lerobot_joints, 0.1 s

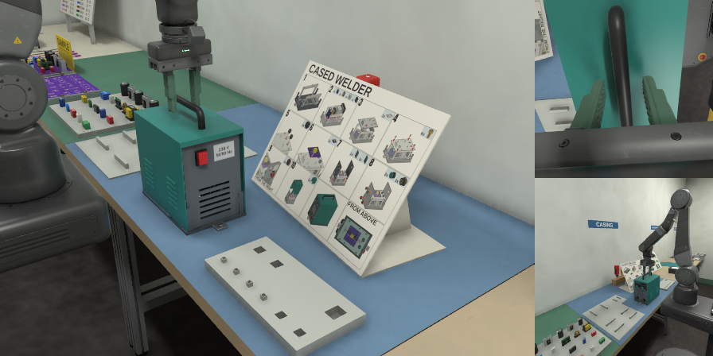R joints -4 15 116 0 49 -86, 366 -45 1023, 0 0 -100, -100 0 0, 38. Torso joints 511. Base. Camera -54 -946 1339, 51 74 -44, 82 -57 0
{"j1.pos": -3.8, "j2.pos": 15.1, "j3.pos": 115.8, "j4.pos": -0.2, "j5.pos": 49.3, "j6.pos": -86.3, "grip.pos": 35, "t1.pos": 511.3, "forward.pos": 0.0, "left.pos": 0.0, "turn_left.pos": 0.0}

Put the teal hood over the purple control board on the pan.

{"j1.pos": -3.6, "j2.pos": 14.9, "j3.pos": 115.7, "j4.pos": -0.2, "j5.pos": 49.7, "j6.pos": -86.4, "grip.pos": 35, "t1.pos": 511.3, "forward.pos": 0.0, "left.pos": 0.1, "turn_left.pos": 0.0}
